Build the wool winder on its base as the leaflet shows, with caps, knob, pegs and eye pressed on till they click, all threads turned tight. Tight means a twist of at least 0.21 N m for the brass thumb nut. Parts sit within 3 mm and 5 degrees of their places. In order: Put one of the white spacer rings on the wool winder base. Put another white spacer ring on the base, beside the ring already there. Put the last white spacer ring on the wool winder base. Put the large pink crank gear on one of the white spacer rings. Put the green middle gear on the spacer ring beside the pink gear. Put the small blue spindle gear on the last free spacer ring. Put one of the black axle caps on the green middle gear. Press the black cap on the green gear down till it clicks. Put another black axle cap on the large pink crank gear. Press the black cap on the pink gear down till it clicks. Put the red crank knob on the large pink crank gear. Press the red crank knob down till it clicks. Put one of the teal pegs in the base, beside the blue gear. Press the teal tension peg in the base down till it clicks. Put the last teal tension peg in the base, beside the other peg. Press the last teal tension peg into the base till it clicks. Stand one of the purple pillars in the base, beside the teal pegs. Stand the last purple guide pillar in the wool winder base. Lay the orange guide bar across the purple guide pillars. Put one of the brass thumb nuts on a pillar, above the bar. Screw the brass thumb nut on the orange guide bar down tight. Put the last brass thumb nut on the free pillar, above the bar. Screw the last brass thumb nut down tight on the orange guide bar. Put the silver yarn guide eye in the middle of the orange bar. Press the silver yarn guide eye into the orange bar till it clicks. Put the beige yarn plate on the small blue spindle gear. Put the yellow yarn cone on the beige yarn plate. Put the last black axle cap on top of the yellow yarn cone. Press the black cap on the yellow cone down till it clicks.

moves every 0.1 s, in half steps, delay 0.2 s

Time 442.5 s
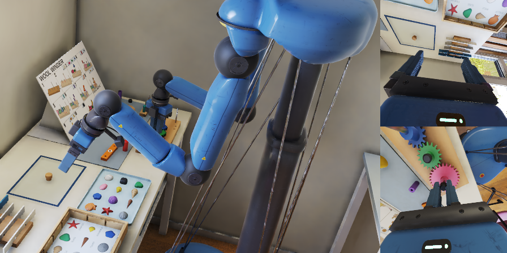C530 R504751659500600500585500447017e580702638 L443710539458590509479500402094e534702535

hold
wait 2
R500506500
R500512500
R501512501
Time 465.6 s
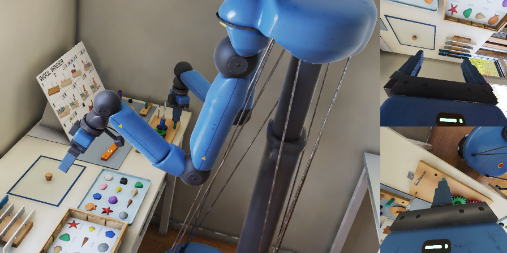C530 R523754693500600500547500412000e575703633 L443710539458590509479500402094e534702535

R500524500
R501534499
R500534500
hold
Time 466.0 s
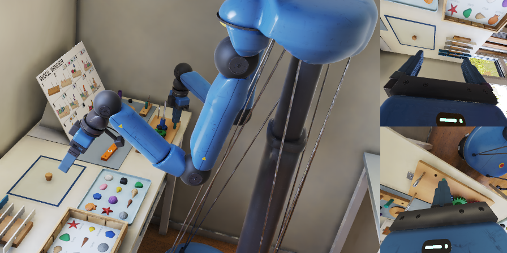C530 R523757693500600501547500412000e575703633 L443710539458590509479500402094e534702535

hold
hold
R501514501
R501494501
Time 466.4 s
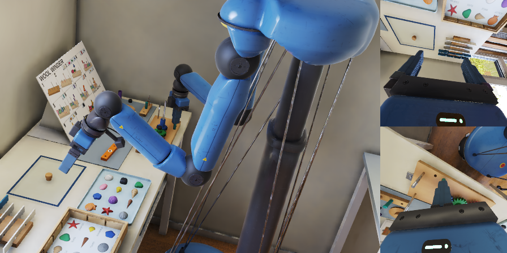C530 R523757693500600501547501412000e575703633 L444710538458590509479500402094e534702535

R500470500
R496444504500498500510
R481434521501490501509
R465436541501482501519
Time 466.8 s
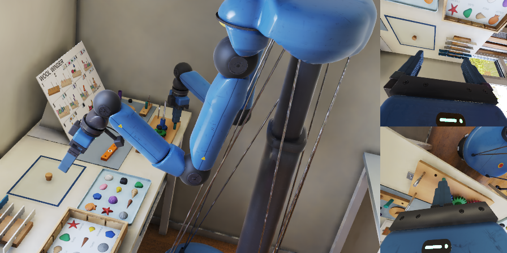C530 R523754694500600500547500412000e575703633 L443710540458591509479500402094e534703535

R447456560500476500500
R438478573499472499525
R434494577499468499500
R434502577500466500500
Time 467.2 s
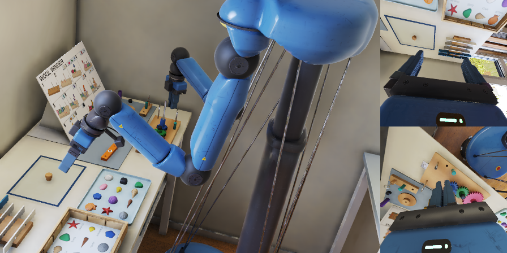C530 R516741702500600501558501418015e567703643 L443710539458590509479500402094e534702535

R433508575501468501500
R436514572501470501500
R442522569501476501500
R447530563501482501500
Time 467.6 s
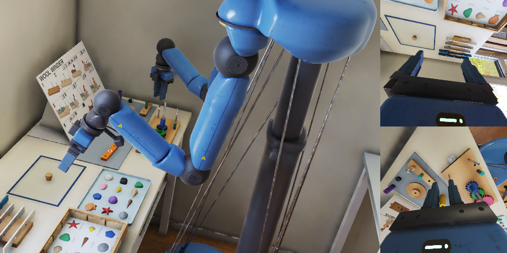C530 R501742719500600500576500435025e552700660 L443710539458590509479500402094e534702535

R466538539500488500500
R486542515
R499544501
R501538499
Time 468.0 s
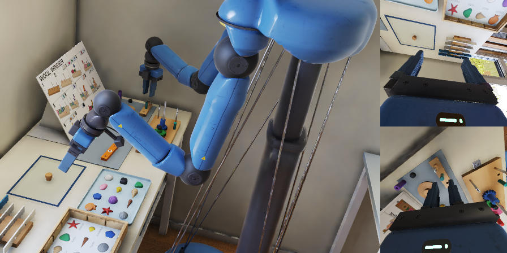C530 R490748731500600499585499447025e542694671 L443710539458590509479500402094e534702535

R501522499
R500508500
R500502500
hold
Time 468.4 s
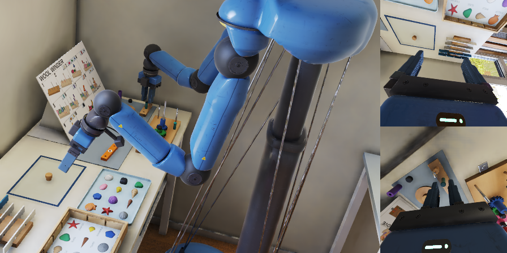C530 R490756732500600500585500447025e542694671 L443710539458590509479500402094e534702535

R500502500
R500512500
R500524500
R500526500
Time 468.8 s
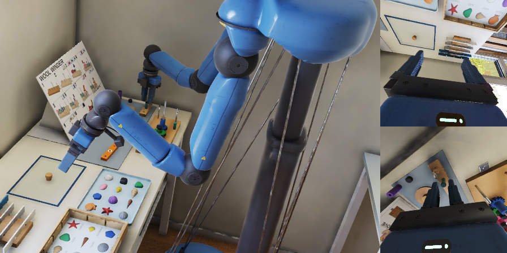C530 R490756732500600500585500447025e542694671 L443710539458590509479500402094e534702535

R500522500
R500512500
hold
hold
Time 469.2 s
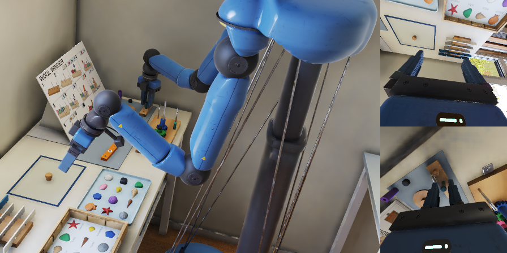C530 R490761732500600500585500447025e542694672 L443710539458590509479500402094e534702535

R500500500501500501475
hold
R501500499500500500500
hold
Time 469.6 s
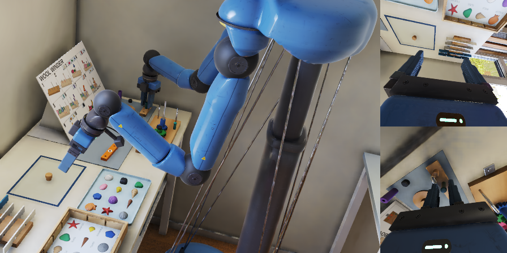C530 R490762732500600500585501447025e542694672 L443710539458590509479500402094e534702535

hold
hold
hold
hold
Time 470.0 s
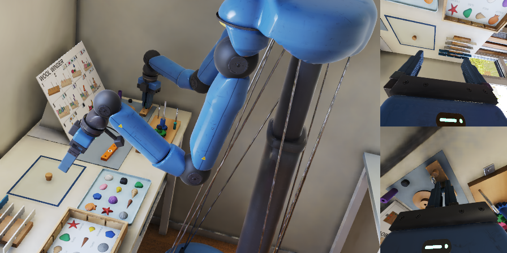C530 R490762732500600500585500447012e542694671 L443710539458590509479500402094e534702535

R500474500
R500446500
R501428490500496500500
R505420474499492499500
R511424453499488499500
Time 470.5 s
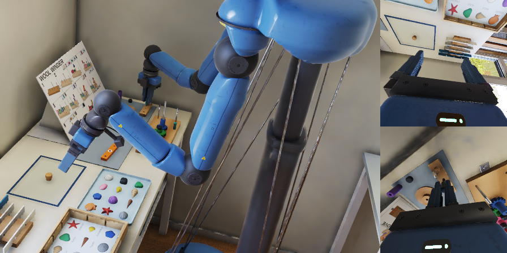C530 R490754731500600501585501447012e542694671 L443710539458590509479500402094e534702535

R520438434500486500500
R534458422499484499500
R548474419499480499500
R562490424499480499500
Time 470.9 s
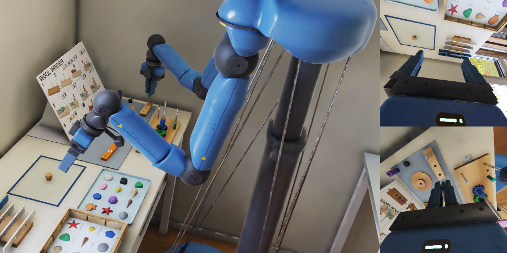C530 R493739720500600501590501455012e546697665 L443710539458591509479500402094e534702535

R573506434499482499500
R580518446499482499500
R583528460500482500500
R581542474500486500500
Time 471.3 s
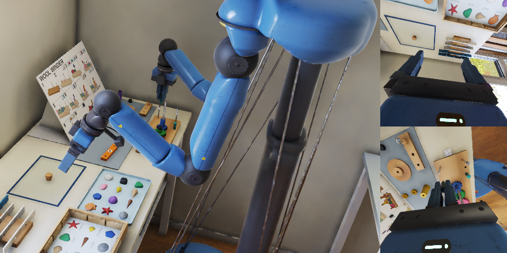C530 R507738705500600500595500469012e558702651 L443710539458590509479500402094e534702535

R572552487500490500500
R545552495500492500500
R518548498
R503544500
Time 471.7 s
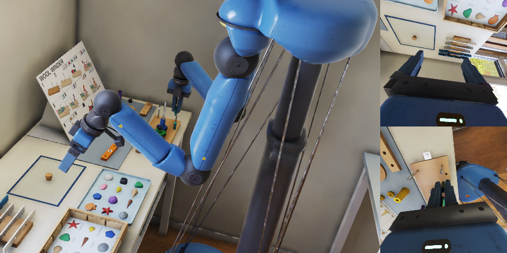C530 R524747700499600500598501478012e571703638 L443710539458590509479500402094e534702535

R500538500
R500522500
hold
hold
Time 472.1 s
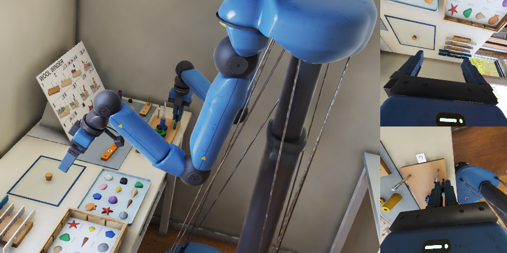C530 R525756700500600500598500479012e572703636 L443710539458590509479500402094e534702535

hold
hold
R500506500
R500512500
R500514500
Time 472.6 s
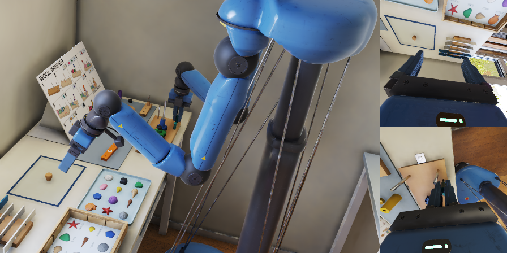C530 R525757700500600500598500479012e573703635 L443710539458590509479500402094e534702535

R500514500
R500516500
R500516500
R500512500
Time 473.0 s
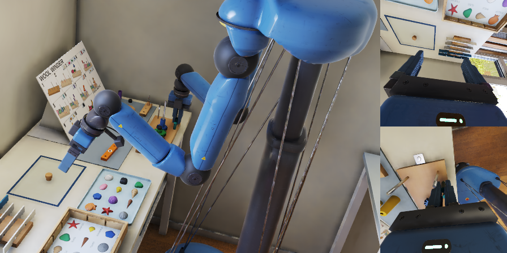C530 R525760700500600500598500479012e573703635 L443710539458590509479500402094e534702535

R500510500
hold
R500510500499500499500
hold
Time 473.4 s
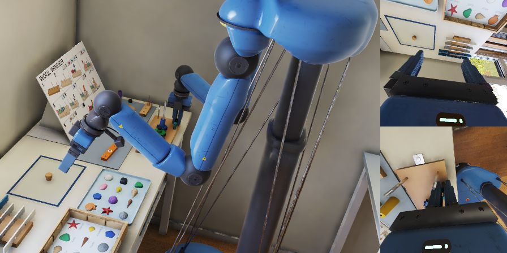C530 R525761700499600501598501479012e572703635 L443710539458590509479500402094e534702535

R500510500500500500510
hold
hold
hold
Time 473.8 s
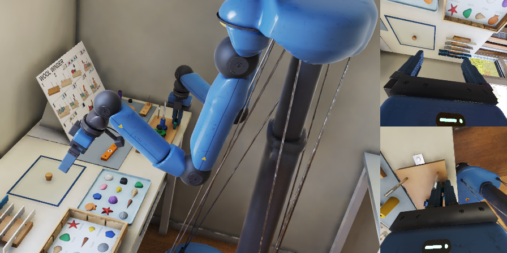C530 R525761700500600501598500479012e572703636 L443710539458590509479500402094e534702535

hold
hold
R500494500
R501476499
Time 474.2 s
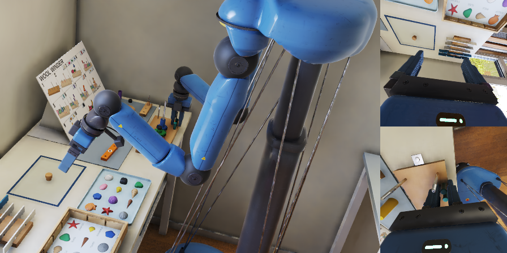C530 R525762700500600500598500479022e572703635 L443710539458590509479500402094e534702535

R501460499
R500464500
R499478501
R500490500
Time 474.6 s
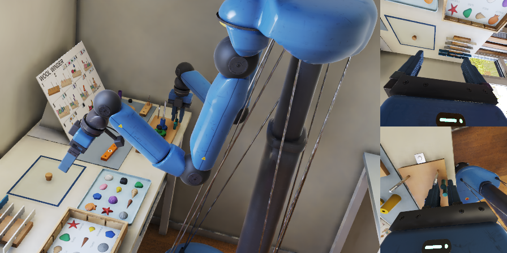C530 R525756700500600501598500479022e573703635 L443710539458590509479500402094e534702535

R500496500
hold
R500500500500500500478
R500500500
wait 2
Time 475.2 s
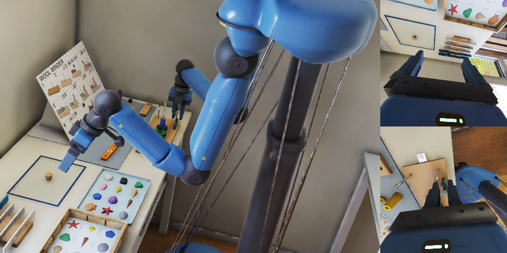C530 R525754700500600500598500479022e572703636 L443710539458590509479500402094e534702535

hold
hold
hold
R500504500
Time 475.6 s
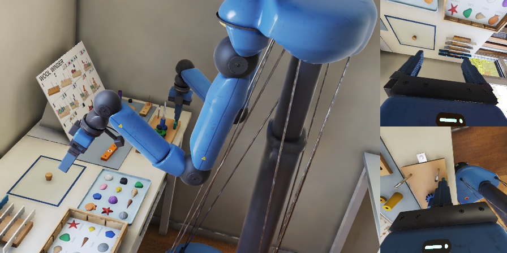C530 R525754700500600500598500479000e572703636 L443710539458590509479500402094e534702535

R500512500
R500518500
R500524500
R501532499
R501532499
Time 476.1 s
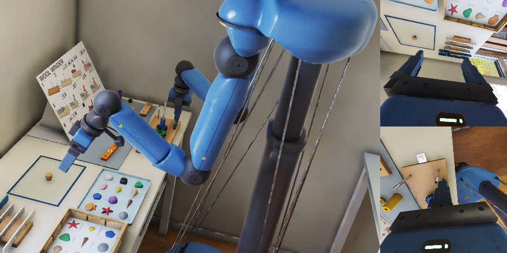C530 R525756700500600501598501479000e572703636 L443710539458590509479500402094e534702535

R501534499
hold
hold
R501516499
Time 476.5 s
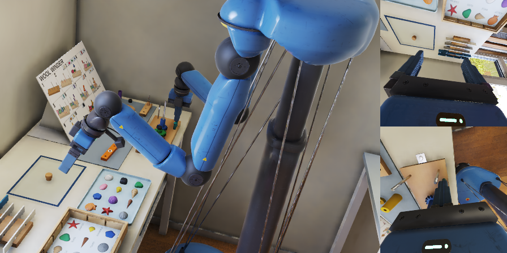C530 R525757700499600502598501479000e572703636 L444710538458590509479500402094e534702535

R501496499
R500468500
R501442496500500500510
R505442472503502500506
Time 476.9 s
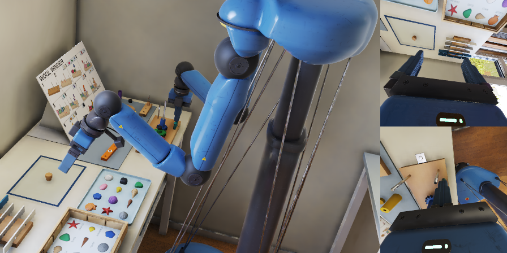C530 R525756700500600500598500479000e572703636 L443711539458590509479500402094e534703535

R504458443504502498512
R497480421508504497500
R487496406511506497522
R471504405514508497500
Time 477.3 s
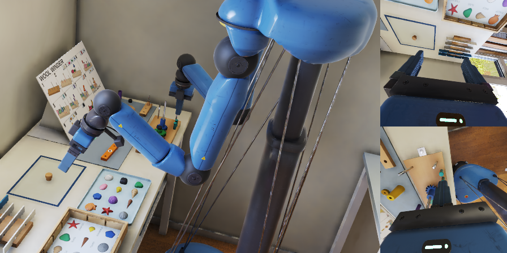C530 R525745694500600502598500479001e575703633 L443710539458590509479500402094e534702535

R454508411517510497527
R434512427517510497500
R416514447515510495500
R401516471515510495500
